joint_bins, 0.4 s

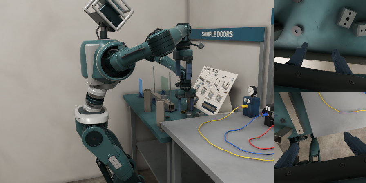R joints 128 65 -108 121 -68 97 -125, 358 -270 333, 0 0 -100, 0 -100 0, 110. L joints 88 3 -111 73 -85 69 -26, 479 -32 85, 1 0 -100, 100 -9 1, 61. Torso joints 397. Base. Camera -155 -1416 546, 23 95 -22, 97 -25 -4

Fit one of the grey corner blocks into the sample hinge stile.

128 127 128 128 128 128 129 255 128 129 128 129 128 128 128 141 128 123 142 128
